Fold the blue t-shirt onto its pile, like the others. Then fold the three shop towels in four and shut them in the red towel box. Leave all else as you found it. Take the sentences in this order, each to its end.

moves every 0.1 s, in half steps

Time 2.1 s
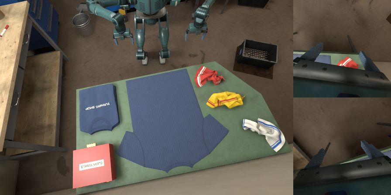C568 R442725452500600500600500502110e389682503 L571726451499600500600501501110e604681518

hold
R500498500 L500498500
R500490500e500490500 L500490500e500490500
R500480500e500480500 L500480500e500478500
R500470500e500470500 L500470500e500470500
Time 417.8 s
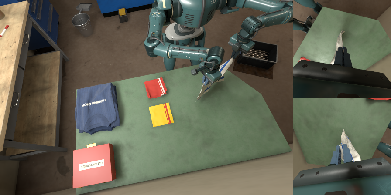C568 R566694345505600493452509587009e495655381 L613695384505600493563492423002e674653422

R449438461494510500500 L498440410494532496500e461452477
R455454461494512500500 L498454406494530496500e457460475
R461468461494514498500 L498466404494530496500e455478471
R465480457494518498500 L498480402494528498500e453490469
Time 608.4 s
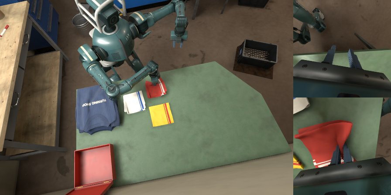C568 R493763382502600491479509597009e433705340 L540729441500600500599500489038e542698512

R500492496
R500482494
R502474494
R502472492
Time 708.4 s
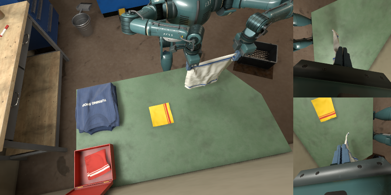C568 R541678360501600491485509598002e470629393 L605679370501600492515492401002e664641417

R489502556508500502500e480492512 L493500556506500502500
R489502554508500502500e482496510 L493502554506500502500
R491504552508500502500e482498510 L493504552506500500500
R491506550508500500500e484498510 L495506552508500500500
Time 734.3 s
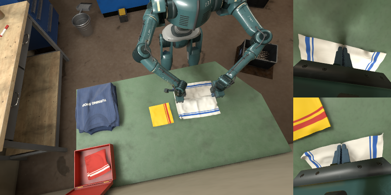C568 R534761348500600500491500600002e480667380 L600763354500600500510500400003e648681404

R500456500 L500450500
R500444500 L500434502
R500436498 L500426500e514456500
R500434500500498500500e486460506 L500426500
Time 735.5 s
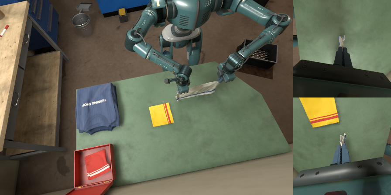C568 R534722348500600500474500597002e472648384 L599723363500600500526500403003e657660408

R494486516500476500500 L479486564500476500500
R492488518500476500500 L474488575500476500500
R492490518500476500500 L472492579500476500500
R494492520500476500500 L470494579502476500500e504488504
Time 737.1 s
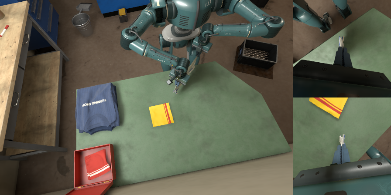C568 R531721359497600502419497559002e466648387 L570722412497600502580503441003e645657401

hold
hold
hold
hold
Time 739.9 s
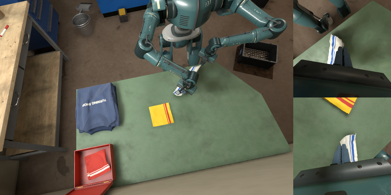C568 R543739351491599507420489559002e483658379 L582740405491599506580511441003e659668409

R537534473 L537534471
R537534473 L537534471
R537534473 L537534473
R537536473 L537534473
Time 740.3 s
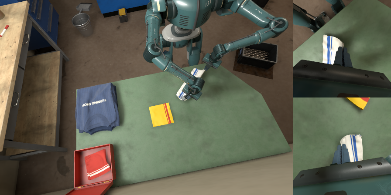C568 R551747345492599506420489559002e494664378 L591748399492599506580510441003e664671413

R535538473e554526501 L535536473
R535538475 L535538473
R535536475498500498500 L535536473
R535538475 L535536473498500498500e506506508
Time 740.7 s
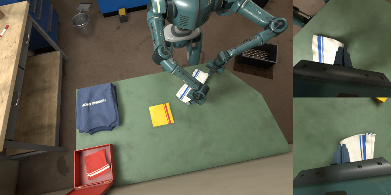C568 R558754340492600506420490559002e507672378 L598755394492599506580510441003e667674417

R535536473498500498500 L537536473
R535534473498500498500 L537532471498498498500
R530526477498500498500 L530524477498498496500
R520516484 L520514486
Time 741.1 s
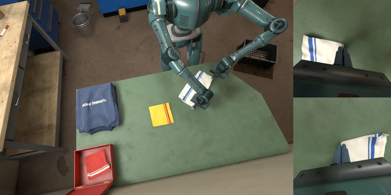C568 R567761334494600505419492559002e520680382 L606763388494600504581507441003e668675418

R510508492 L510506494
L504502498
hold
hold
hold
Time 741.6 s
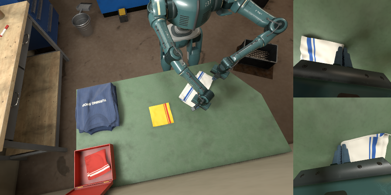C568 R567762333494600504419493559002e524682384 L607763387494600504581507441003e669676419

R500500500498500498510 L500500498500500500505
R500500498498500498513 L500500498498500498512
R502500496498500496500 L502500498498500496500
R508500496498500496511 L506498496498500496512
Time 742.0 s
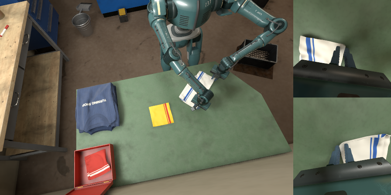C568 R568762333496600503419495559019e522682383 L607763387496600503581505441019e668676418

R508498494496500496500 L508498494496500496500
R510498494496500496511 L510498494496500496512
R510498492496500496500 L512498492498500496500
R514498492498500494504 L512500490498500496504
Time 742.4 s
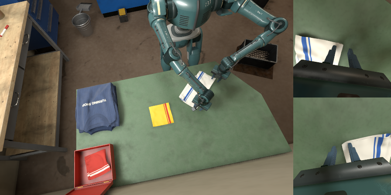C568 R570762331499600500419499559038e522682383 L610763385499600501581501441038e668675418

R518500490496500492500 L516500488494500492500
R520500486494500490500 L522498486492500490500
R522498484492500490500 L522496484492500490500
R520492486492500490500 L520492486492500490500
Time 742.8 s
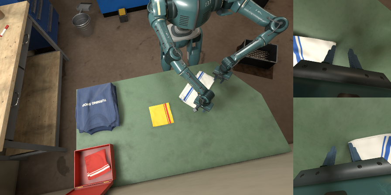C568 R574761328505600496420507559038e524682384 L613762382505600496581493441038e669674418

R514468490494500492500 L514470492494500492500
R506446494496502494503 L508446496498502494503e506466502
R500446502500512496500 L502446496500512500500
R494458512504522498500 L498462492500524504500
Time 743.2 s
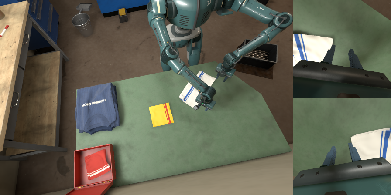C568 R575752327510599493422512562038e518676381 L615753380508599493578489438041e670668419

R485468524508530498500e456462487 L498472486502532506500
R475474539508536498500 L496474480502536508500
R467478551508536498500 L493476474502536508500
R465478561510536496500 L493480470502536508500
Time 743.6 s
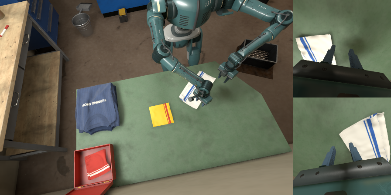C568 R570746336510599495440509580041e506668378 L614747376501600493560493420041e671666420

R463482565510536496500 L493484470502538508500
R461486567510536498500e440464501 L491486468502538508500
R465488565510536498500e450466503 L489488470502538508500
R471492559510538498500 L489492472502538508500
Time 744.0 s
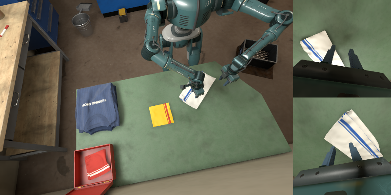C568 R561743352512599500469504595041e492660378 L612744369492600496531498405041e670665419

R479496548508538498500 L489496476502538508500e490498488
R487498538506536498500 L488498480502536510500
R497498532506534496500 L484498482502536512500
R505498526502536496503 L480500484502536514503
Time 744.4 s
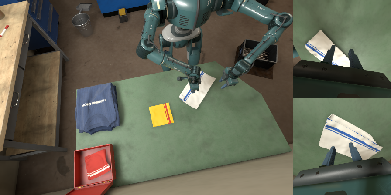C568 R559742360514599500496501600041e486657379 L609743364483599501504502400041e667666416

R511500524500536496500e498484502 L476500485502536514500
R513502524500536494500e508488500 L474500487504536514500
R518502522500536494500 L470500487504536512500
R522502522500534494500 L466502487502536514500
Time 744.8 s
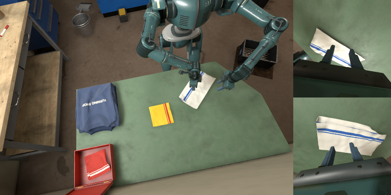C568 R562742364516599495520501598044e487655379 L604743361476597508480503402044e663669412

R526504521500534496500 L464504487502536514500
R532504517500536496500 L464504487502536514500
R538506515500536494500e536496497 L462506489502534514500
R538508515500534494500 L460508491502534512500
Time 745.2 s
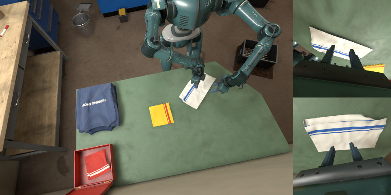C568 R569743368518598490546501589044e493655378 L595744359469593518454502411044e656674407

R532506509500528496500 L468508495502528510500
R524504503500520496500 L476504497502518508500e474502485
R514504502500510498500 L488504498500508504500e486496490
R504502502 Le496498496
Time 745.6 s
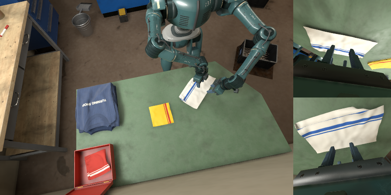C568 R574745370518597487559500581044e498655378 L590745358467591524441500419044e650676404

L502500500500500500500
hold
hold
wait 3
L502500498
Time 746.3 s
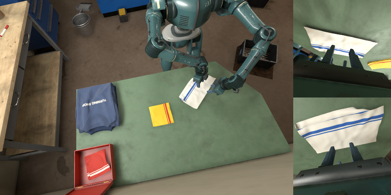C568 R574745370518597487559500581044e498655378 L590745358467591524441500419044e650676404

hold
hold
hold
R500512500500500500503 L496512504500500500503
R500526500500500500504 L492526506500500500504
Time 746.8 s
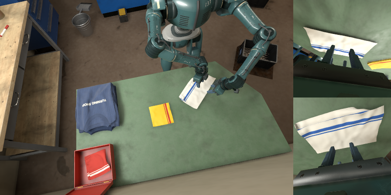C568 R574746370518597487559500581047e498656378 L590746358467591524441500419045e650676404

R498540502 L488540508
R498548502 L486546508
R498546502 L490544506
R500538502 L496538502
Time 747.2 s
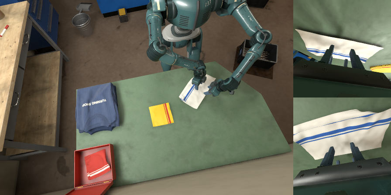C568 R574755370518597487559500581048e500662377 L588756360467591524441500419048e647681404

R500532502 L498532502
R500528500e512510500 L498526500
R500524500e508508502 L500522500
R500518500 L500518500
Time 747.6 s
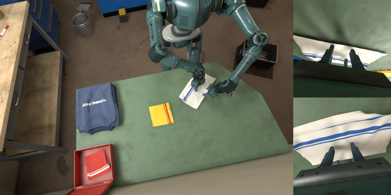C568 R574761370518597487559500581048e502666377 L587761360467591524441500419048e646685404

R498512500 L500512498
L500508500
R500502500
R500500500500500500503
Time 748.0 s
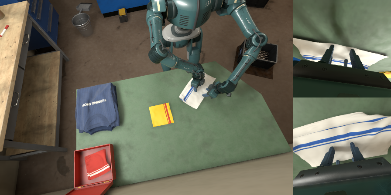C568 R573763370518597487559500581048e502667378 L587764360467591524441500419048e645686404

R500500500500500500503
hold
R500500500500500500497
hold
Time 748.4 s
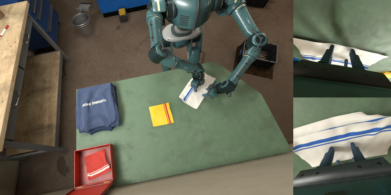C568 R573763370518597487559500581048e502667378 L587764360467591524441500419048e645686404

hold
R500504500 L500502500
R500506500 L500504500
L500504500
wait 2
R500506500 L500504500
R500508500
hold
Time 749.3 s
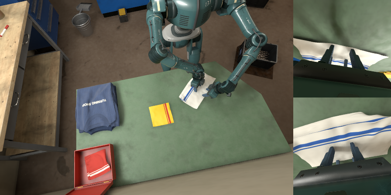C568 R574763370518597486559500581048e502667378 L587764360467591524441500419048e645686404

hold
R500508500500500500494 L500506500500500500494
hold
hold
hold
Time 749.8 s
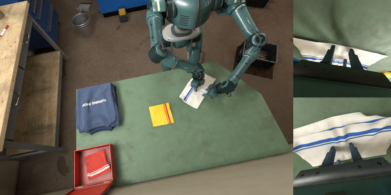C568 R574763370518597486559500581042e502667378 L587764360467591524441499419042e645686404

R500508500502500502493 L502506500500500500494
hold
R498508500500500500500
hold
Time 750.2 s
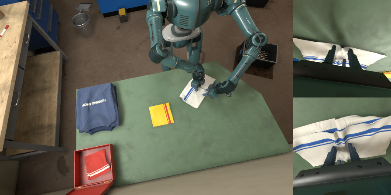C568 R574763370518597487559500581036e502667378 L587764360467591524441499419036e645686404

R498508500500500500495 L500506500502500498493
hold
L500506500500500500500
hold
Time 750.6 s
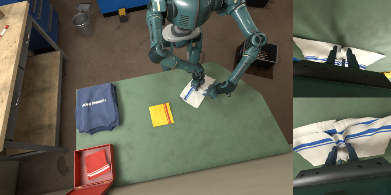C568 R574763370518597486559500581031e502667378 L587764360467591524441500419029e645686404

R498508500500500502493 L502506500500500500495
hold
hold
hold
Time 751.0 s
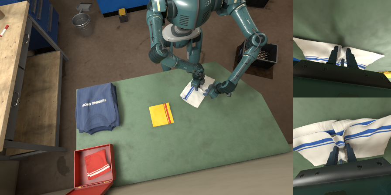C568 R574763370518597486559501581024e502667378 L587764360467591524441500419025e645686404

R498508500502500500493 L500506500500500500492
hold
R498508500
hold
R498508500500500502494 L502506502502500498495
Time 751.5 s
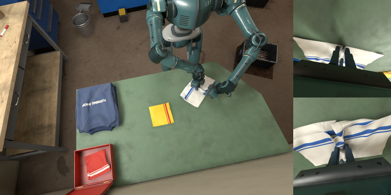C568 R574763370518597487559500581018e502667378 L587764360467591524441499419017e645686404

hold
hold
R498508500500500500500 L502506500500500500500
R498508500500500500494 L502506500500500500494
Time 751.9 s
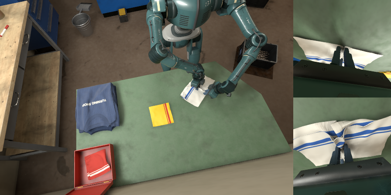C568 R574763370518597486559500581008e502667378 L587764360467591524441500419010e645686404

R498508500500500500494 L502506500500500500494
hold
hold
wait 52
R498502500 L502498500
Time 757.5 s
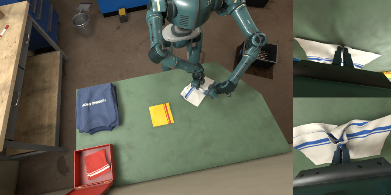C568 R574763370519597486559500581004e502667378 L587764360466591524441499419008e645686404

R498494500 L502490502
R498478500 L500478500
R498466500 L500466500
R500460500 L500460500
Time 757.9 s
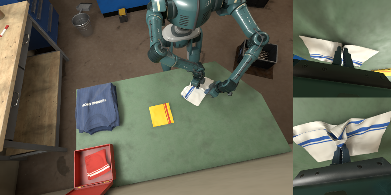C568 R573759370518597486559500581004e501665377 L588759360467591524441500419008e647684404

R502458500 L500460500e510474498
R500456500e496466502 L500456500e510470498
R500452500 L502454502
R500450498 L502452502
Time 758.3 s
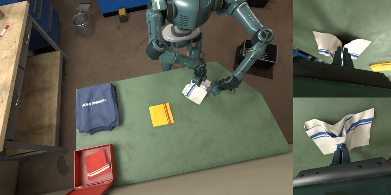C568 R573750370518597486559500581004e499658378 L587751360467591524441499419008e649678404

R500450500 L500450500
R500448500 L500448500
R500444500 L500446500
R500442498 L500444502500502498500
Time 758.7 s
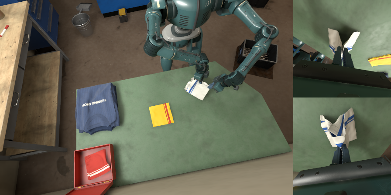C568 R574737370518597487559500581004e496651379 L588738360467591524441499419008e651673405

R500440500e492462508 L500440500e504464498
R500438500 L500438500e506462502
R500438500 L500438502e504468500
R502450500 L500450500
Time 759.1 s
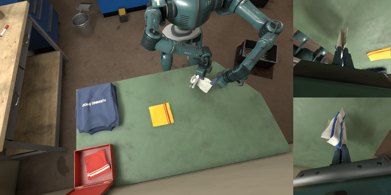C568 R573725370518597486559500581004e494643381 L588726360467591524441500419008e652665405

R500466500 L500466500
R500482498 L500482500
hold
R500500500
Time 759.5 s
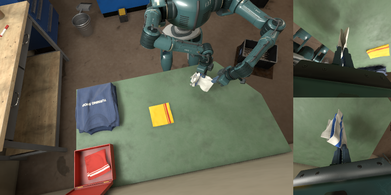C568 R573719370518597487559500581004e493642381 L588719360467591524441500419008e653664405

hold
hold
hold
hold
